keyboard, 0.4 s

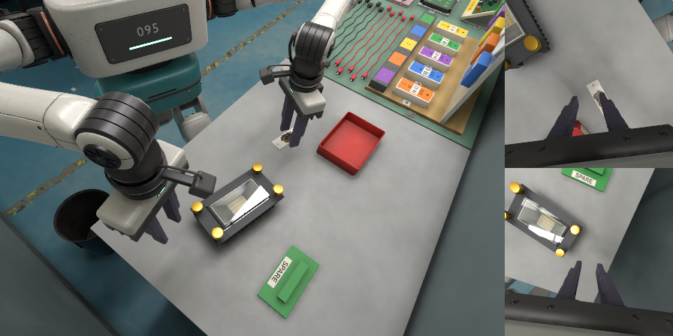R -117 485 187, 0 100 0, -41 1 -91, 32. L 137 559 475, 1 100 -1, -35 1 94, 46. Base. Camera 613, 6 84 55, 100 -7 0

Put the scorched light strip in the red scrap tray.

R> a16 r8 s27 q44 L> d6 f19 w29 q18
